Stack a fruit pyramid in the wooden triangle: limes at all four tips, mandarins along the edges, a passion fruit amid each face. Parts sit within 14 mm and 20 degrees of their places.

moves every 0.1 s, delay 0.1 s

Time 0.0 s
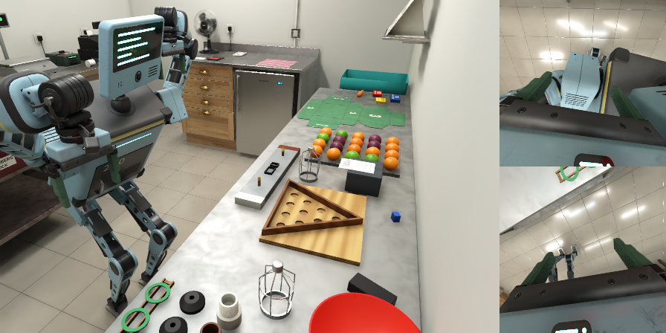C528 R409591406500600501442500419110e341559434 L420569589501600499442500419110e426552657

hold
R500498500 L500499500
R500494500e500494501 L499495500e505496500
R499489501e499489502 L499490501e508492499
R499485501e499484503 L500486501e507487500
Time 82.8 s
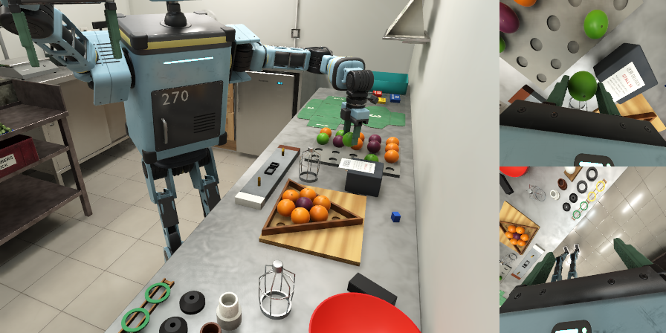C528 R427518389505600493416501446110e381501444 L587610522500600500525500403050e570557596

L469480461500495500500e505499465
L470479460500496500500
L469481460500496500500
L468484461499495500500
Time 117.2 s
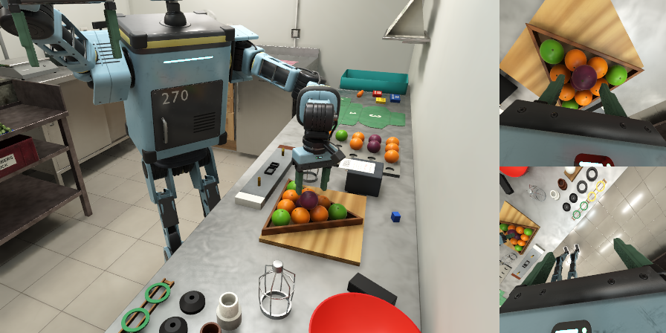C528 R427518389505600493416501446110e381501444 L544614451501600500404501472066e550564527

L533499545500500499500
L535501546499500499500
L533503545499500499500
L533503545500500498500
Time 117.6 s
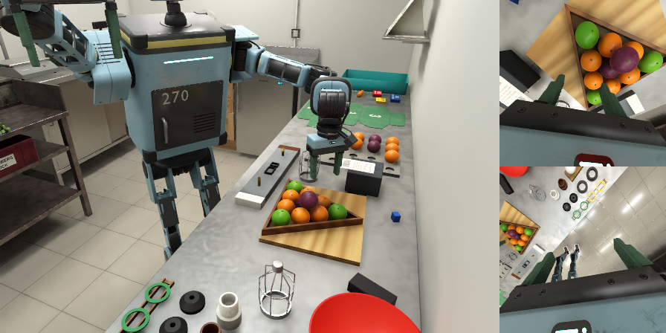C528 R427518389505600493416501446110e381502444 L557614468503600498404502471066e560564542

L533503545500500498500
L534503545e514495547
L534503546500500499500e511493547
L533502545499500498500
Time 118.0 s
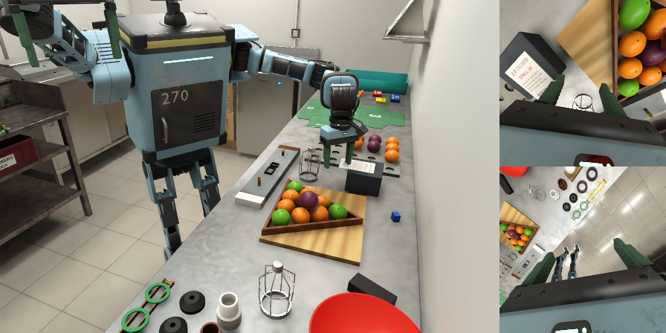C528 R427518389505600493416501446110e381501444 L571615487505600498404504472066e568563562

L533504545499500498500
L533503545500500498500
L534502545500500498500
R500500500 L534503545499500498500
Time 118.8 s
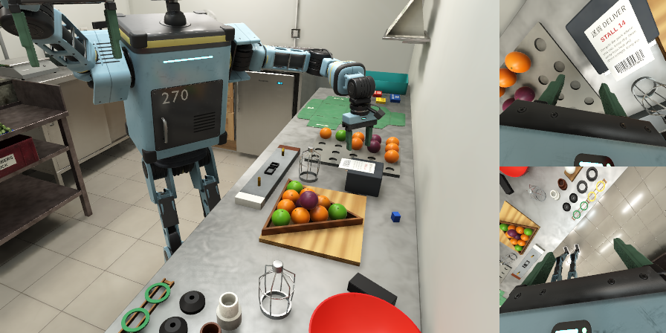C528 R427518389505600493416501446110e381501444 L602618529511599495405510471066e569557602

L533506545499500498500
L533505545
L533506545500500498500
L532507543
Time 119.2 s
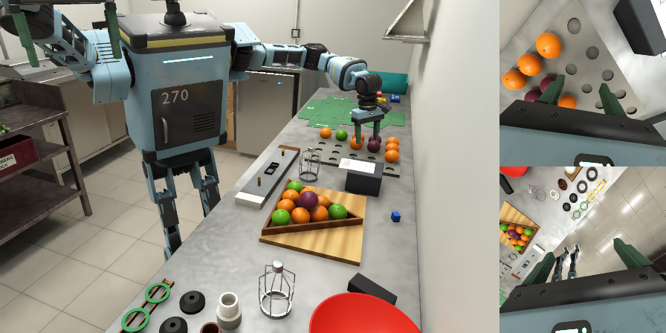C528 R427518389505600493416501446110e381501444 L616621548514599494405512471066e566553613

L528509537499500499500
L523509530499500499500
L515508521
L509505513500500499500
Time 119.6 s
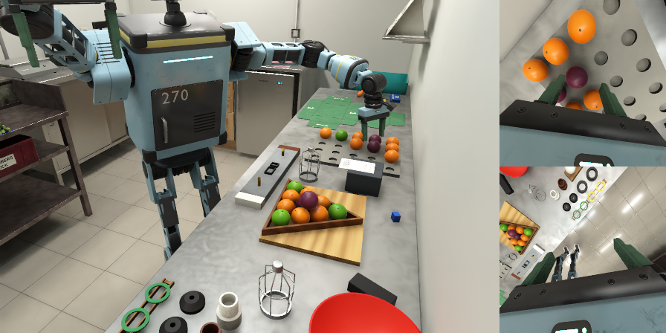C528 R427518389505600493416501446110e381501444 L626624561515599493405512471066e564552616

L504502506
L501501501
hold
hold
L500504499
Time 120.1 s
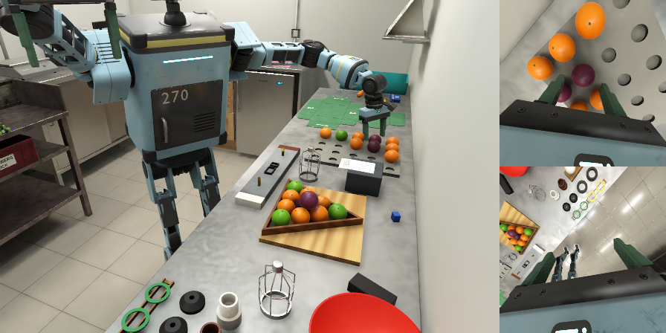C528 R427518389505600493416501446110e381501444 L627625563516599493405513471066e564552617

L501509499500500500497
L502517498
L503523498500499500495
L503523497
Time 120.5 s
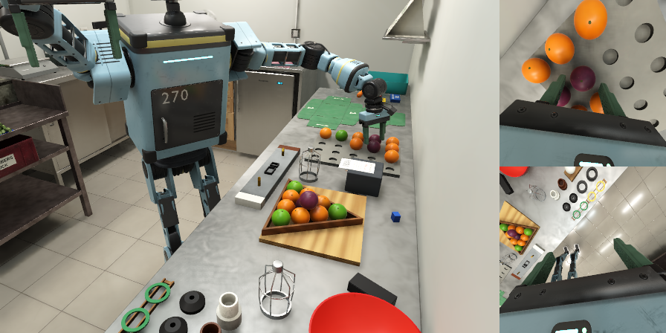C528 R427518389505600493416501446110e381501444 L628630562516599493405513471060e565554616

L503519498500500500497
L502513498
L501508499e502500496
L501504500
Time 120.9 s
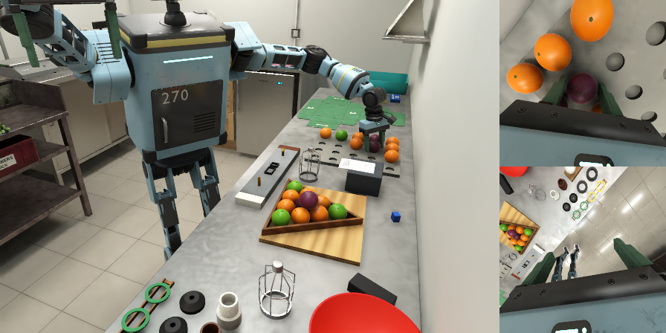C528 R427518389505600493416501446110e381501444 L629637561516599493405513471057e566557612

hold
hold
L500500500500500500494
L500500500
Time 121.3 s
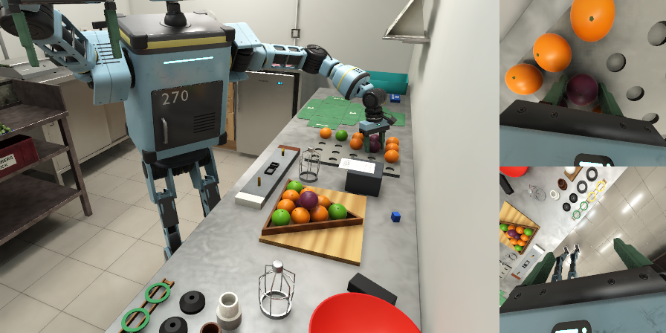C528 R427518389505600493416501446110e381502443 L629638562516599493405513471053e566557611

L500500500500500500494
hold
hold
hold
L500493500500500500494
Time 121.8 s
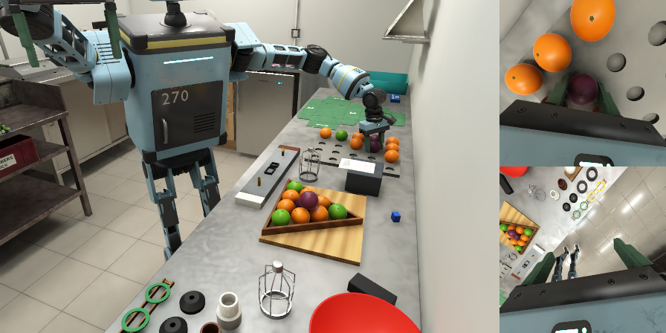C528 R427518389505600493416501446110e381502443 L629638561516599493405513471051e566557611

L500484500
L500471500
L498461497
L489462486501500501500
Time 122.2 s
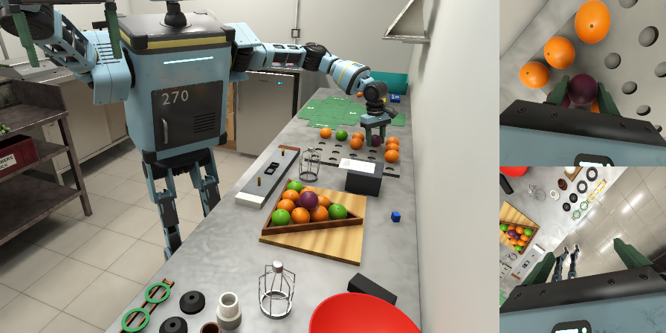C528 R427518389505600493416501446110e381502443 L629627561516598493405513471050e565553614

L478470473
L470481462501500502500
L466489457501500502500
L464493455501500502500
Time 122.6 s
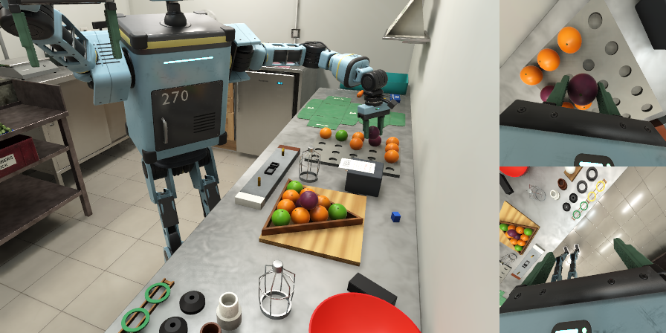C528 R427518389505600493416501446110e381502443 L617617547513599495405511471050e566553612

L464493456501500502500
L464493456501500502500
L464493456500500502500e507505473
L464493456500500503500e507504469
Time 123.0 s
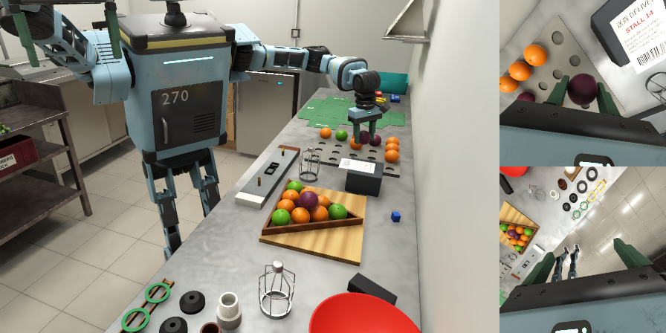C528 R427518389505600493416500446110e381502443 L603615530511599496405510471050e569556604

L464494456501500503500e506505465
L463496456
L464496455501500502500
L464497456
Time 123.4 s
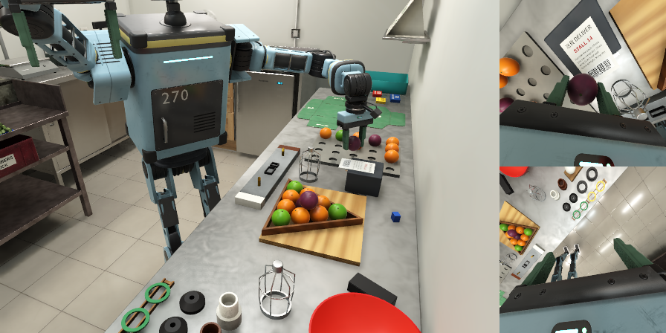C528 R427518389505600493416501446110e381501444 L586612508507600498405506471050e571559585

L464496455501500502500
L464496456500501502500
L463497456500500503500e494502455
L464497456501500502500e491500454
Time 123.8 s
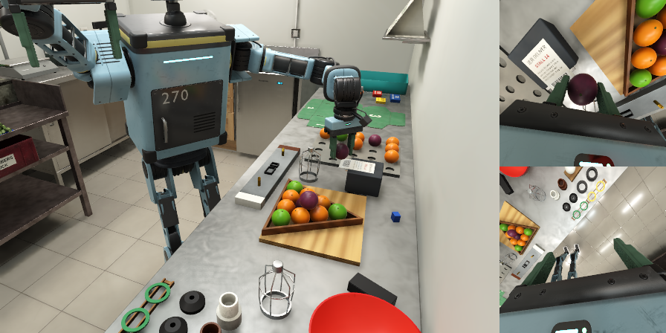C528 R427518389505600493416501446110e381501444 L572611492505600498404504471050e570562571

L464496455501500502500e488501452
L464497456e484501453
L465498458500500501500
L469502463500500501500
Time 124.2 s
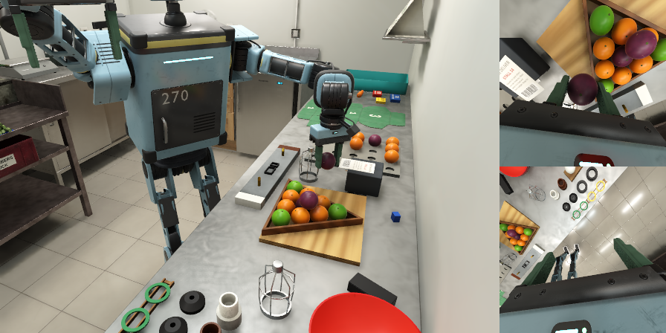C528 R427518389505600493416500446110e381502443 L556610472502600500404502471050e565562551

L474508470
L483508479500500501500
L491505487
L496503495
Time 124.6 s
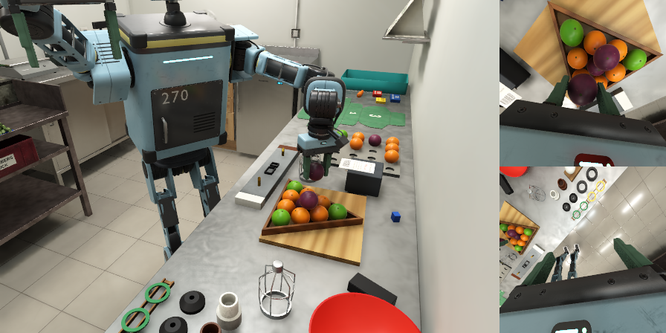C528 R427518389505600493416501446110e381501444 L546612460500600501404500471050e556564536

hold
hold
hold
L500505500
L500511500
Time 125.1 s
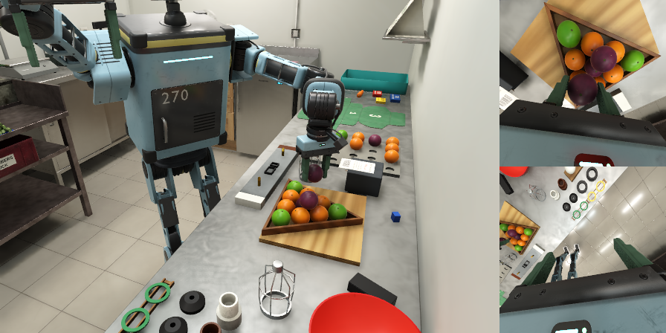C528 R427518389505600493416501446110e381501444 L546613460500600500404500471050e556564535

L500519500
L500524500
L500523499
L500519500
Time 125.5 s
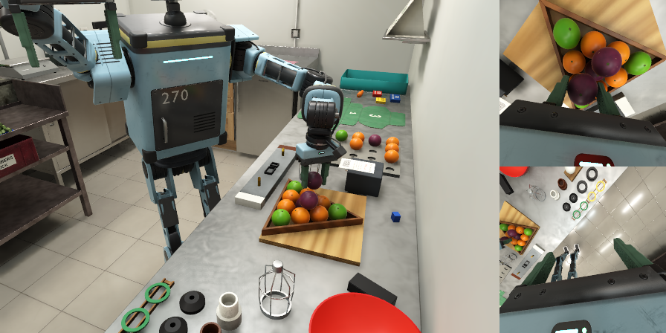C528 R427518389505600493416501446110e381501444 L546622460500600501404500471050e555568536

L500513500499500501500
L500509500500501501516
L501504500
L500502500500500500500
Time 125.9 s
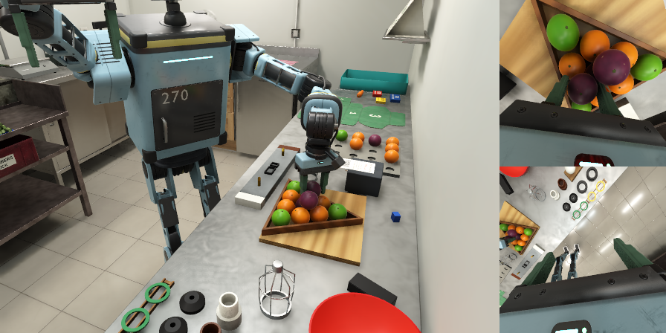C528 R427518389505600493416501446110e381501444 L546627460499600500404500472059e554570536

hold
hold
hold
L500493500
L501485500e504490500
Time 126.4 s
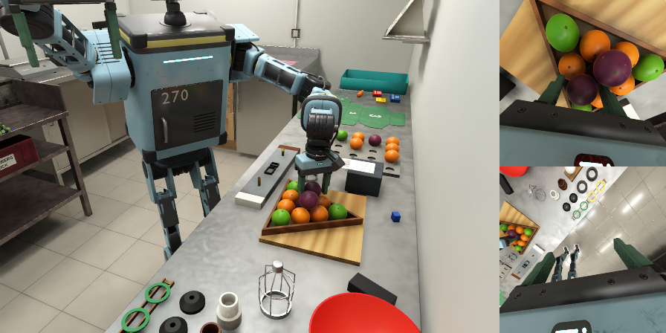C528 R427518389505600493416501446110e381501444 L546627460499600500404500472066e554571536

L502471501
L504464506500499499500
L515472520
L526489537499498499500
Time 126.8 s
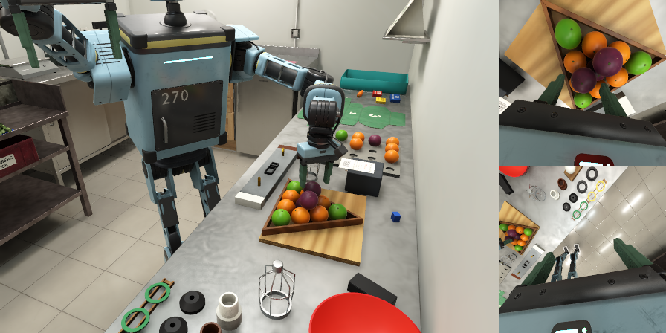C528 R427518389505600493416501446110e381501444 L547616461500600500404500471066e557565537

L533500546499497499500
L535502546499497499500e520497549
L534503546500497499500e516495548
L533504546500497499500e513496549
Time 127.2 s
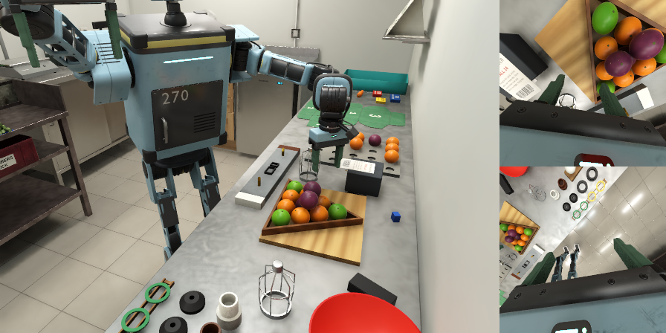C528 R427518389505600493416501446110e381501444 L560614478502600498405501468066e566564555

L533504546499497499500
L534504546499497498500
L534504546499497498500
L534504546499496498500
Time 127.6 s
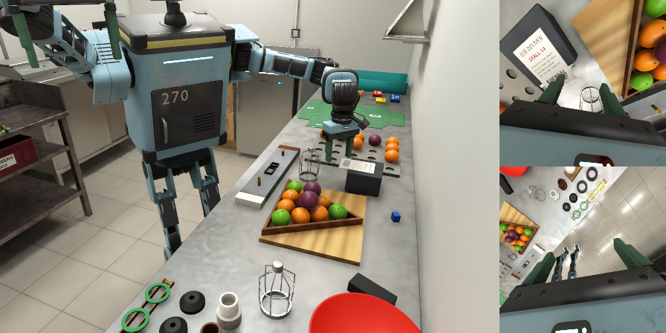C528 R427518389505600493416501446110e381501444 L576615501505600497407504463066e571562582

L534503546500496499500
L534503546500497499500
L534504546499497498500
L534505546499496498500
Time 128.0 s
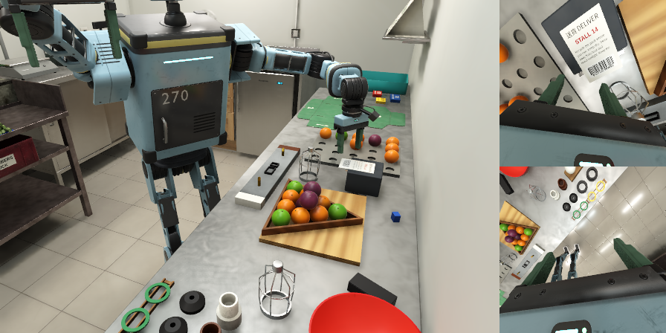C528 R427518389505600493416501446110e381502444 L591617521507600496409505458066e569558600

L534504546499496498500
L534504546499496498500
L534504546499497498500
L534505546499497498500
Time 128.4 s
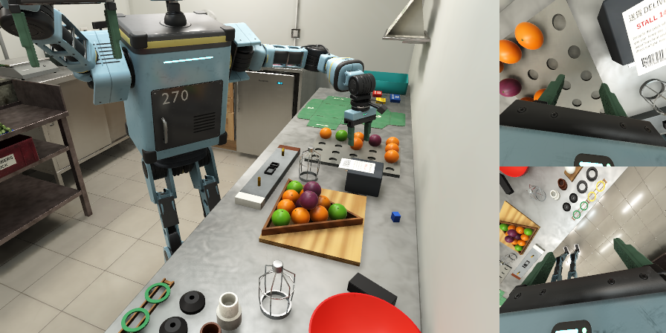C528 R427518389505600493416501446110e381502444 L606619541511599495412507453066e566553613

L534505546499497498500
L534504546499497498500
L533504546500497499500
L532506545500497499500
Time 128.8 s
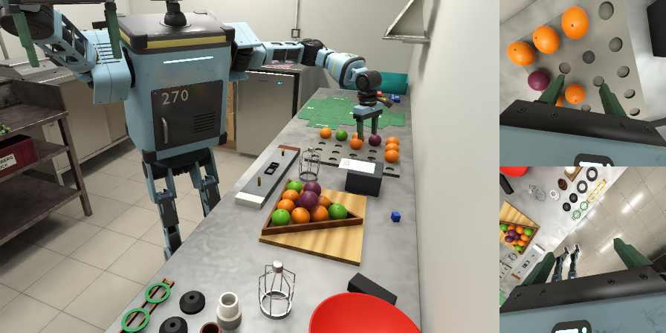C528 R427518389505600493416501446110e381501444 L621620561513599493414508449066e563550620

L529508539499497499500
L524510532
L516508521500499499500
L509505512
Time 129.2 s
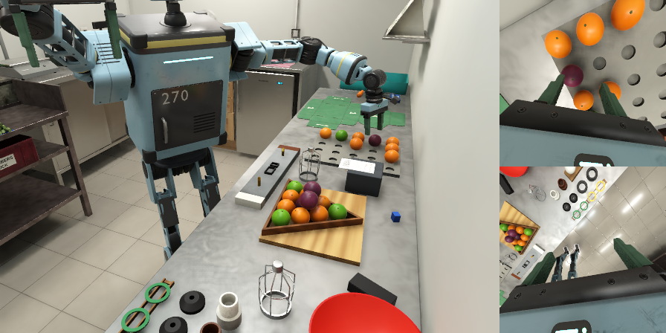C528 R427518389505600493416501446110e381502444 L632624577514599493416508446066e562550621

L504502506
hold
L500500500
hold
